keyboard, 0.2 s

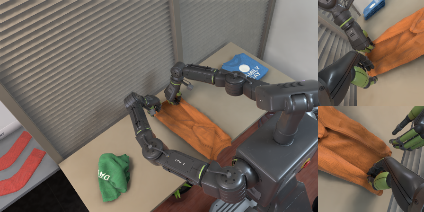R -39 1265 991, 29 93 24, -78 38 -51, 0, tips 17 47 121, 22 60 126, 4 55 124, -12 53 122, -28 55 110. L -162 1225 893, -1 100 0, -65 0 -76, 24, tips 15 -27 125, 21 -66 125, 4 -66 126, -13 -67 121, -28 -69 109. Base. Camera 1290, -9 79 60, 99 12 0

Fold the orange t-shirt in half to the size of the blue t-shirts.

R> thumb -1 -8 5 index 1 4 2 middle -1 2 1 L> x1
